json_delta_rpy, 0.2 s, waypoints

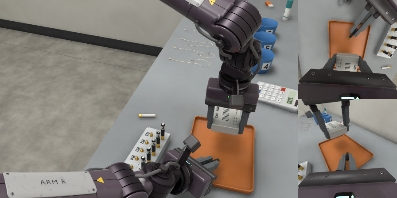R 631 212 49, 42 80 -44, 89 -46 0, 9. L 643 297 100, 0 0 -100, -100 -8 0, 64. Camera 664 -302 642, -27 73 -63, 94 34 0

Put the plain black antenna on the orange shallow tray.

{"right": {"position": {"x": 0.1, "y": -0.3, "z": -5.5}, "grip": 0.00}, "left": {"position": {"x": 0.0, "y": 0.1, "z": 0.5}, "rotation": {"roll": 0.1, "pitch": 0.0, "yaw": 0.0}, "grip": 0.50}}
